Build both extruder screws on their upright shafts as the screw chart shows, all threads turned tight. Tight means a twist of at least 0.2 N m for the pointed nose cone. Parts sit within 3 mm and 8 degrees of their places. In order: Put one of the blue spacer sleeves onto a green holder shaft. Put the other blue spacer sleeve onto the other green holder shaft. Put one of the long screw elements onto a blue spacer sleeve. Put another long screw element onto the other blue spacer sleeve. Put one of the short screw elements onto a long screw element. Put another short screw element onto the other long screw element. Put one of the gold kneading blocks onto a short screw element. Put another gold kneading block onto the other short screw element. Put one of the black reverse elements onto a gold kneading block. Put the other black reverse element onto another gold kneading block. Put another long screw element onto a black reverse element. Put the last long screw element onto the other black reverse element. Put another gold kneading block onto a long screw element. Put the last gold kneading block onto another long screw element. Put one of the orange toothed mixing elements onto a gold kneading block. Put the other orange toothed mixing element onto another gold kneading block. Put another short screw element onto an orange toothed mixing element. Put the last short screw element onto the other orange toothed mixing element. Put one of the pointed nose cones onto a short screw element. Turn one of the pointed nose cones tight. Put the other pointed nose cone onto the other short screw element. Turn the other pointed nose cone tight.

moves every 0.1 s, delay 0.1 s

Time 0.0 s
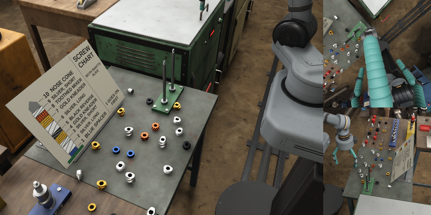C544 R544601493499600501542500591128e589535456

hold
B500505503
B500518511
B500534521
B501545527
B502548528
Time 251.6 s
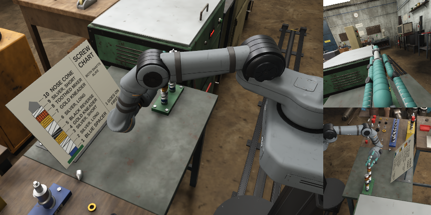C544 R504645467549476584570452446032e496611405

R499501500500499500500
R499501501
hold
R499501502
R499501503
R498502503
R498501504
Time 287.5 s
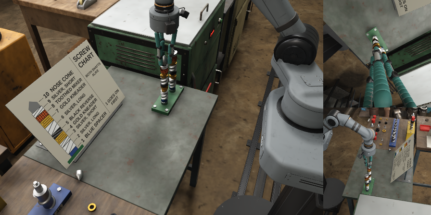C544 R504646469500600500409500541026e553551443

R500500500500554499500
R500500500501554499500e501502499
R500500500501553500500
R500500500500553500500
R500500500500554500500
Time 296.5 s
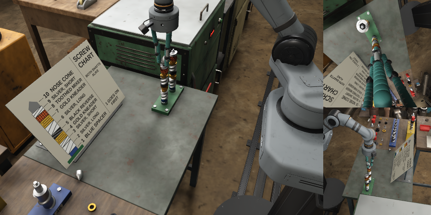C544 R504646469500600499594500466026e553552444

R500500500501555499500
R500500500500556499500
R500500500500555500500
R500500500500555500500e502503501
R500500500500555499500
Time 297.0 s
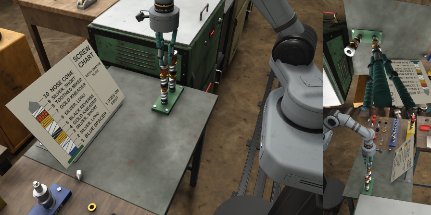C544 R504646469500600500520500402026e553552444

R500500500500555499500
R500500500500552499500
R500500500500532499500
R500500500500511499500
R500500500500502500500
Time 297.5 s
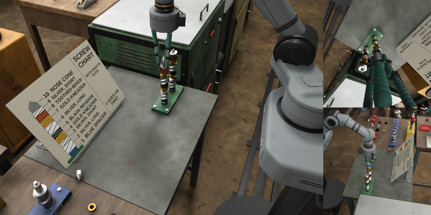C544 R504646469499600500443499418026e553552444

hold
hold
R500500500500500500511
hold
hold
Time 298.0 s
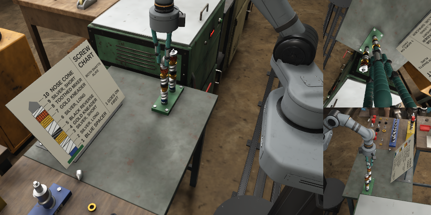C544 R504646469500600500442500418031e553552444

hold
R500500500500496500500
R500500500500476500500
R500499500500456500500
R500499500500446500500
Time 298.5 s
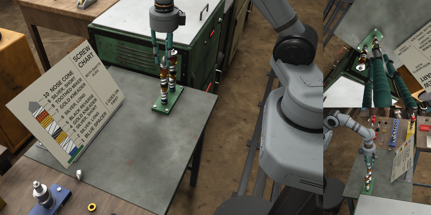C544 R504646469500600500473500404037e552551443

R501500500500444500500
R501500500500444500500
R500500500499444501500e503502501
R499500500499445500500
R500500500500445500500
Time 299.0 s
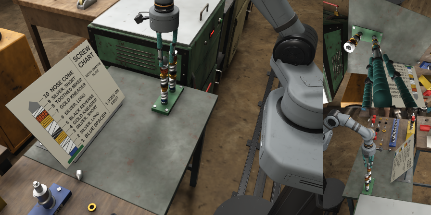C544 R504646469500600500570500428037e553552444

R499500499500444500500
R500500500499444500500
R501500500499444500500
R501500501499444500500
R500500500500444500500e502503500
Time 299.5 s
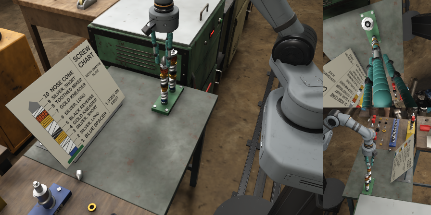C544 R504646469501600500599500515037e552551443

R499500500500445501500
R500500500499445500500
R500499500499444500500
R499500500500444500500
R500500500500444500500
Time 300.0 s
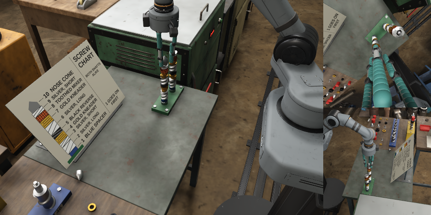C544 R504646469500600500537500593037e553552443

R501500500499444500500
R500500500499444500500
R500500500500445500500e502503500
R500500500500445500500
R501500500500444500500
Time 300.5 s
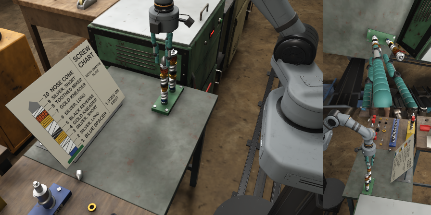C544 R504646469500600500430500572037e553552443

R500500500500444500500
R499500500499444500500
R500500500499445500500
R500500500500444500500
R500500500500448500500
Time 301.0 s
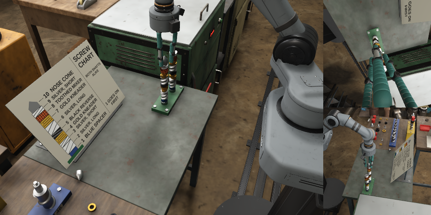C544 R504646469500600500403500476037e553551443

R500500500500467500500
hold
hold
R500500500500500500483
hold
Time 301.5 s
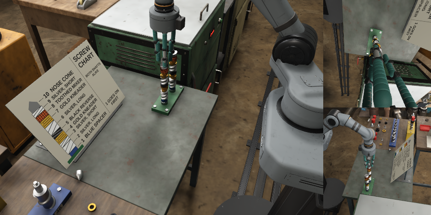C544 R504646469500600500414500449037e553551443

hold
hold
hold
hold
R500500500500504500500
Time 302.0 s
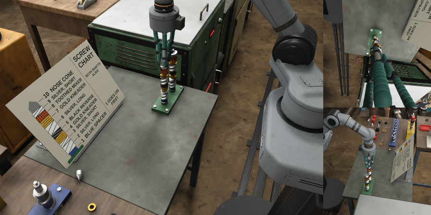C544 R504646469500600500414500448026e552551443

R500500500500523500500e502502500
R500500500500544500500
R500500500500554500500
R500500500501555500500
R500500500501555500500
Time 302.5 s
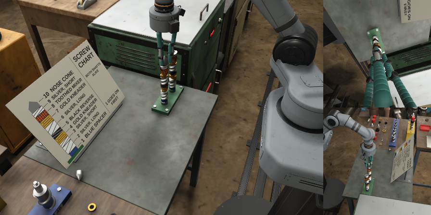C544 R504646469500600500402500521026e553551443

R500500500500555500500e501503501
R500500500500555499500
R500500500500555499500
R500500500500555500500
R500500500500555500500
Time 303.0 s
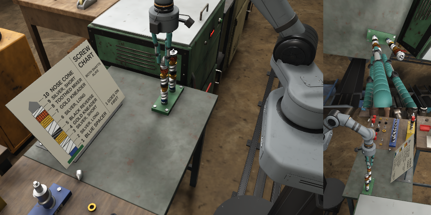C544 R504646469500600500467500595026e553552443

R500500500500555500500
R500500500500555500500
R500500500501556499500e501503500
R500500500501555499500
R501500500500555500500
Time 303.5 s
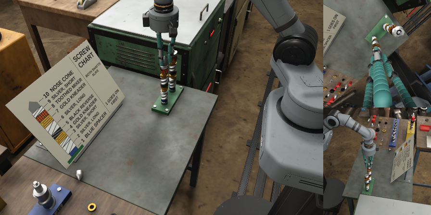C544 R504646469501600500565499576026e552552443

R501500500500555500500
R501500500500555500500
R500500500501555500500
R500500500501555500500
R500500500501555500500
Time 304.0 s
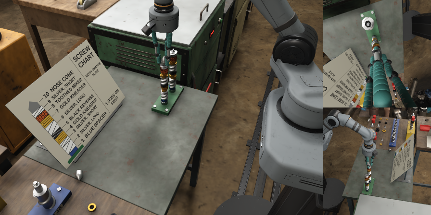C544 R504646469500600500600500494026e552552444

R501500500500555500500e502502501
R501500500500556499500
R501500500500556499500
R500500500501555499500
R500500500501555499500
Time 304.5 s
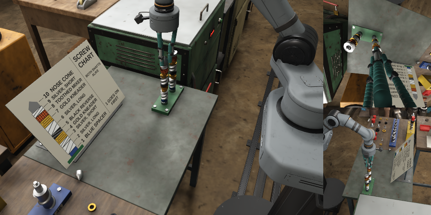C544 R504646469500600500536500407026e553551443

R500500500500555499500
R500500500500555500500e502503501
R500500500500551499500
R500500500500532499500
R500500500500512500500
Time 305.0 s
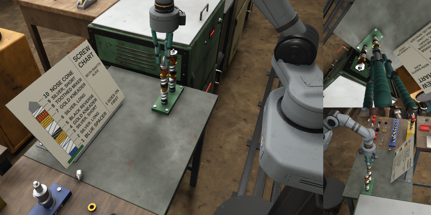C544 R504646469500600500450499413026e553552444

hold
hold
R500500500500500500511
hold
hold
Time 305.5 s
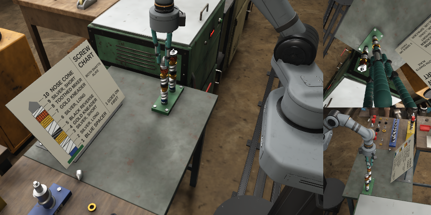C544 R504646469500600500448499414029e553552444

hold
R500500500500496500500
R500499500500477500500
R500499500500457500500
R500500500500448500500
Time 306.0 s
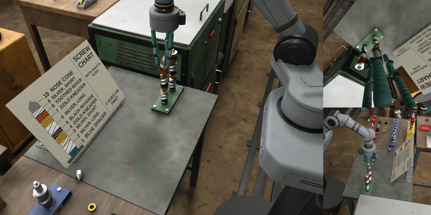C544 R504646469500600500479500402037e553552444

R500500499500446500500
R500500499500445500500
R500500500500446500500
R500500501499446500500
R500500501499446500500e502503501
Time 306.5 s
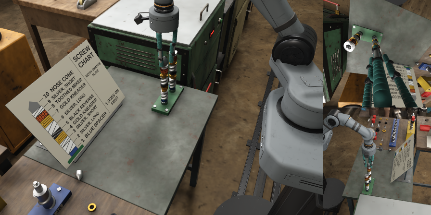C544 R504646469500600500565500424037e552551443

R500500500499446501500
R501500499499446500500
R500499500500446500500
R499500500500446500500
R500500500499446500500
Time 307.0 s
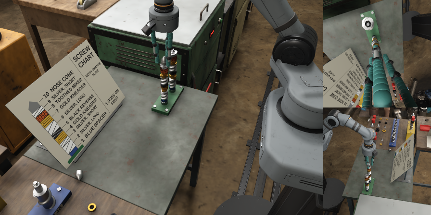C544 R504646469500600500597500524037e552551443

R501500500499446500500
R500500500500446501500
R500500500500446501500e502503501
R500500500500445500500
R500500500500446500500
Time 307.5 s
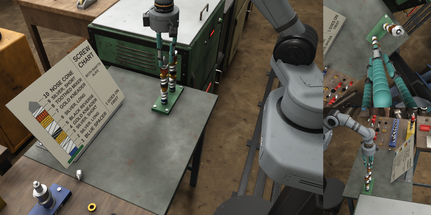C544 R504646469500600500540500592037e553551443

R499500500499446500500
R500500500499446500500
R500500500500446500500
R500500500500446500500
R500500500500446500500
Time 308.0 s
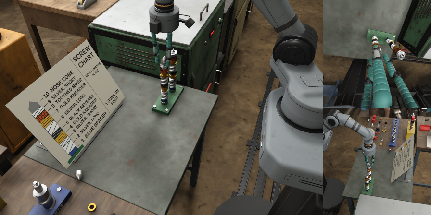C544 R504646469500600500435500576037e553551443

R500500500500446500500
R500500500500446500500e502503500
R500500500500446500500
R501500500500446500500
R500500500500449500500
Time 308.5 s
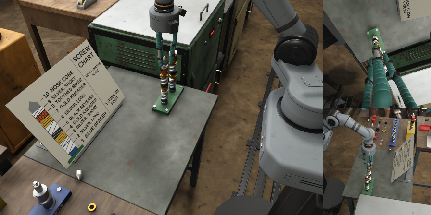C544 R504646469500600500401500485037e553552443

R499500500500468500500
R500500500500489500500
hold
hold
R500500500500500500463
hold
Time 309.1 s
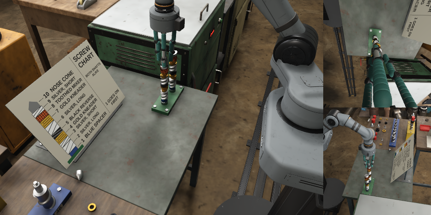C544 R504646469500600500409500458037e553551443

hold
hold
hold
hold
hold
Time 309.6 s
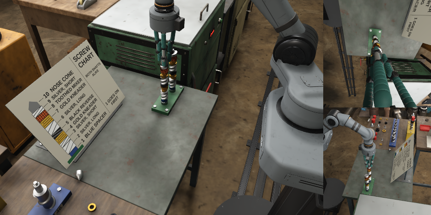C544 R504646469500600500410500457026e553551443

hold
R500500500500504500500
R500500500500523500500
R500500500500544500500
R500500500500553500500
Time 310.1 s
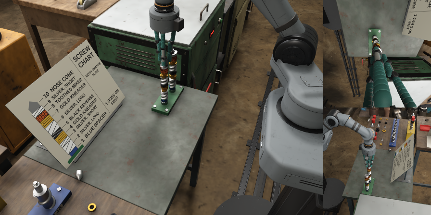C544 R504646469500600500404500471026e553551443

R500500500500555500500e501503501
R500500500500555500500
R500500500500555500500
R500500500500555499500
R500500500500555499500
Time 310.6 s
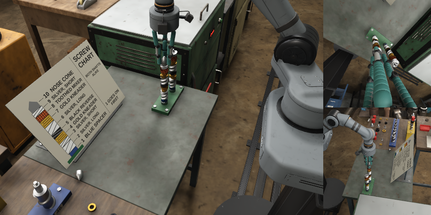C544 R504646469500600500432500573026e553552443

R500500500500555499500
R500500500500555499500
R500500500501556499500e500501499
R500500500501556499500
R501500500500555500500
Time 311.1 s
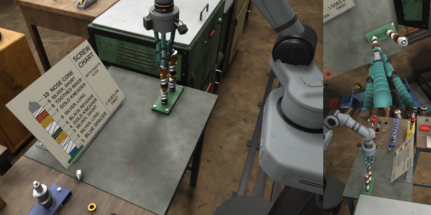C544 R504646469500600500529500596026e552552443

R500500500500555500500
R501500500500555500500
R501500500500555500500e501504502
R501500500500555499500
R501500500500555499500
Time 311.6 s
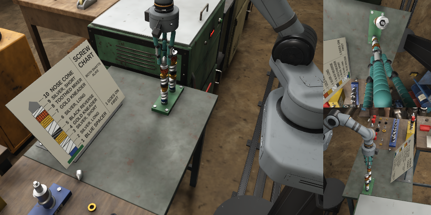C544 R504646469500600500597500525026e553552444

R501500500500556499500
R501500500500556499500
R501500500500555499500
R501500500500555499500
R500500500501555499500
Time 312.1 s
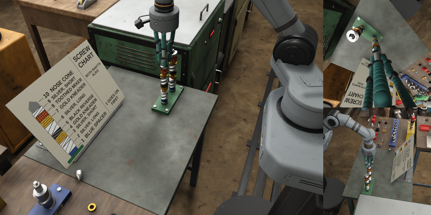C544 R504646469500600499571500429026e553551444

R500500500501555499500e501502499
R500500500500555499500
R501500500500555499500
R500500500500556499500
R500500500500552499500
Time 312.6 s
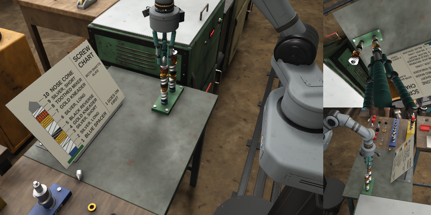C544 R504646469499600500486500401026e553552443

R500500500500533499500
hold
hold
hold
R500500500500501500512
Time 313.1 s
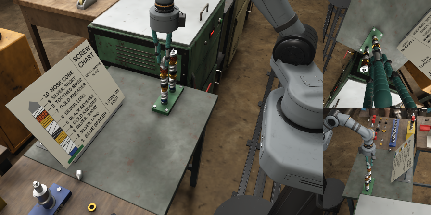C544 R504646469499600500440500420026e553551443

hold
hold
hold
hold
hold
R500500500500488500500
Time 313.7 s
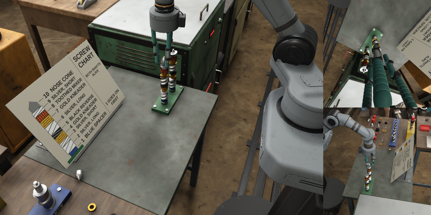C544 R504646469499600500440500420038e553551443

R500500500500467500500
R500500500500452500500
R500500500500447500500e501504501
R500500500500447500500
R501499500500447500500
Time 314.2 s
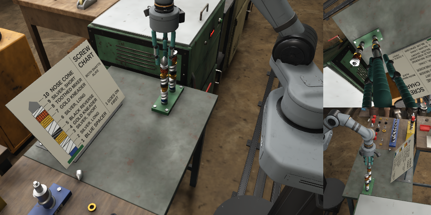C544 R504646469500600500507500400038e553552443

R500499500499447500500
R500500500499447500500
R500501500500447500500
R500500499500447501500
R500500499499447500500
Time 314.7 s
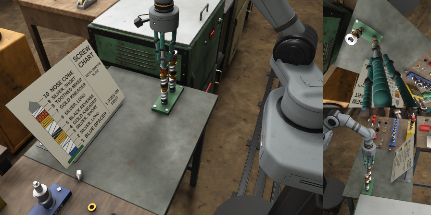C544 R504646469500600500588500452038e553551443

R500500500499447500500
R500500501500447500500e500504501
R500500501500447500500
R501500500500447500500
R499500500499447500500
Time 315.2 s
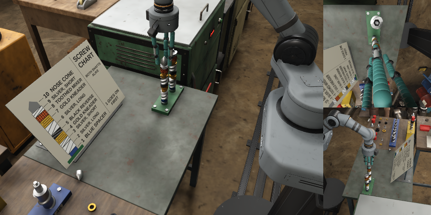C544 R504646469501600500592499538038e553552443

R499500500499447500500
R500500500499447500500
R501500500500459500500
R501500500500480500500
hold
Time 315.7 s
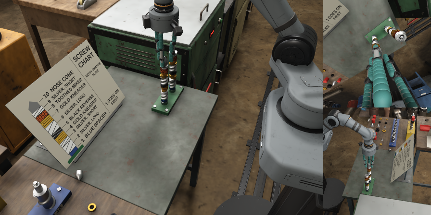C544 R504646469500600500521500598038e552551443

R500500500
hold
R500500500500501500462
hold
R500500500500500500500
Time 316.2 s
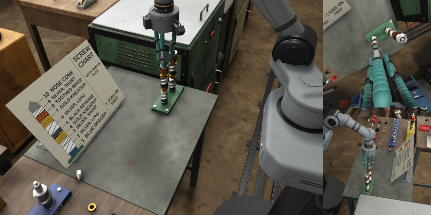C544 R504646469500600500521500598031e552551443

hold
hold
hold
hold
hold
